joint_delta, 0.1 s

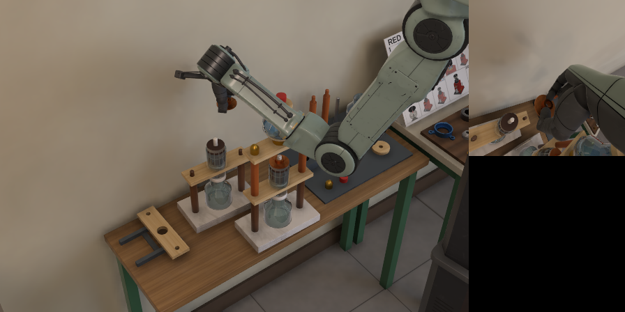R joints -17 17 102 -41 -105 61, 614 27 387, 2 -5 -100, 49 -87 6, 9, tips 22 36 129, 24 74 130, 8 54 76, -14 51 67. Torso joints 838. Base. Camera -410 994 1509, 53 -51 -68, -71 -71 -2

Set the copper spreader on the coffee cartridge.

R477509421508542564491t501505498i501494497m500500501r500500500
